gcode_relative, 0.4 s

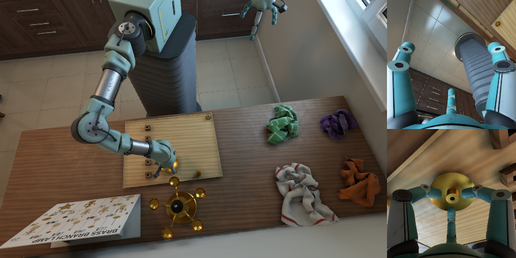R 264 -529 31, 0 0 -100, -81 59 0, 41, tips 0 -29 132, 25 14 133, -25 14 133. L 471 112 426, 0 0 -100, 0 -100 0, 142, tips 0 82 147, 71 -41 147, -71 -41 147. Base. Camera 481 -685 1010, -15 36 -92, 94 34 -2

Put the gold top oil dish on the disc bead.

T1 G91 G1 X-0.1 Y0.6 Z-6.6 A0.0 B0.0 C0.0 S40.7
T1 M100 (thumb) 0.0 0.7 0.0
T1 M100 (index) -0.4 -0.3 -0.9
T1 M100 (middle) -0.6 0.4 -0.3
